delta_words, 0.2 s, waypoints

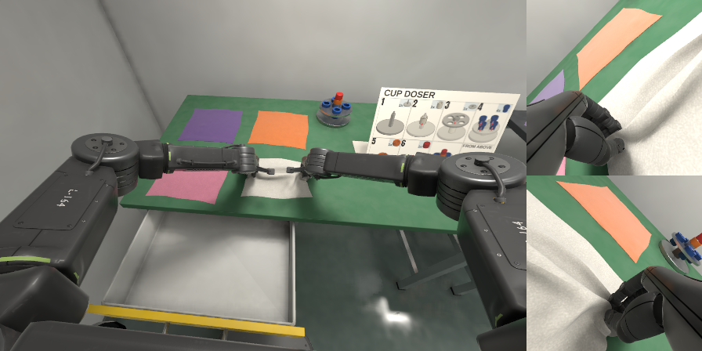R 148 574 474, 0 100 0, 8 0 100, 0, tips 15 42 100, 19 52 106, 3 48 104, -11 43 102, -23 45 92. L -33 577 482, 0 100 0, -9 0 -100, 0, tips 12 -39 102, 18 -49 106, 3 -55 104, -11 -48 103, -23 -50 92. Base. Head 5 50. Camera 1444, 0 77 64, 100 0 0

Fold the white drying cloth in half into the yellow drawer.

R up 19 near 1t503525482i498474488m502491495r500500500l500500500 L up 19 tipaway 0 close 1t503485493i498514495m500500500r500500500l500499500 B500500500
